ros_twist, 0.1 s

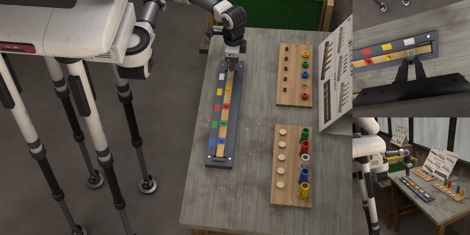R 553 152 967, 0 0 -100, -2 100 0, 18. Base. Camera 683 -1177 2352, -16 60 -78, 98 18 -7

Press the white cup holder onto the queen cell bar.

twist: {linear: {x: -0.018, y: 0.011, z: -0.020}, angular: {x: -0.08, y: 0.05, z: 0.00}}
gripper: {position: 0.009}
cmd_vel: {linear: {x: 0.000, y: 0.000}, angular: {z: 0.00}}
